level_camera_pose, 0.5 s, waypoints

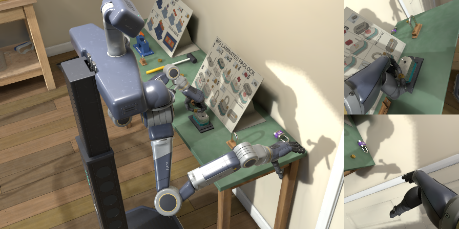R 372 1162 1080, 57 82 -5, 59 -37 71, 96, tips 15 -12 123, 21 106 124, 4 106 125, -13 107 122, -28 104 102. L 48 1293 1552, 0 100 1, -97 0 26, 6, tips 18 -32 106, 18 -62 108, 6 -44 69, -10 -42 62, -22 -40 56. Base. Camera 1346, -3 64 77, 100 5 0
R593791520557582495559463571096t500500500i500500500m500500500r500500500l500500500 L512823638500600501403500526006t500500500i500500500m500500500r500500500l500500500 B500500500

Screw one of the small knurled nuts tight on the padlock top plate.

L512823638501600502403500526000t499491497i502511497m500500499l501500499
